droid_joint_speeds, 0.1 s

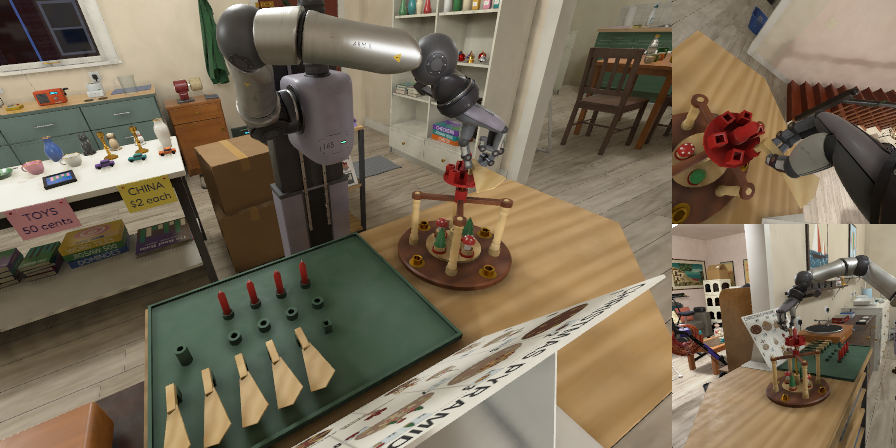R joints 132 17 59 91 -45 -40 -7, 493 105 246, 0 1 -100, 47 88 0, 9, tips 13 27 105, 20 48 106, 6 47 106, -9 36 49. Torso joints 744. Base. Camera 869 -360 485, -76 35 -54, 46 89 -7

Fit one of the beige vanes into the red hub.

[0.01, 0.00, -0.07, 0.08, -0.04, 0.10, 0.07, 1.00, 0.000, 0.000, 0.000, 0.000, 0.000, 0.000, 0.000, 0.000, 0.000, 0.000, 0.000, 0.000, 0.000, 0.000, 0.000, 0.00]
